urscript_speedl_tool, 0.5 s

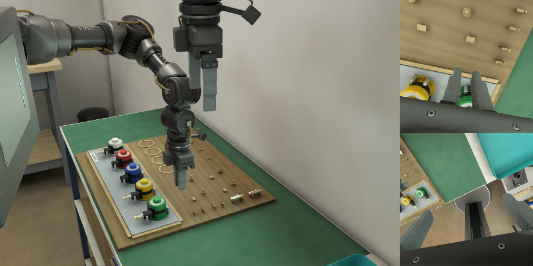R 0 231 673, 0 100 0, 21 0 -98, 110. L -67 631 1011, -1 100 0, 44 0 -90, 16. Base. Camera 1539, -1 42 91, 100 1 0

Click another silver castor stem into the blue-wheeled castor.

speedl(in_tool([0.000, 0.000, 0.000, 0.00, 0.00, 0.00]), a=5) # right
rq_move(0) # right
speedl(in_tool([0.213, 0.094, 0.028, 0.00, 0.00, 0.00]), a=5) # left
rq_move(217) # left
set_base([0.000, 0.000, 0.000])
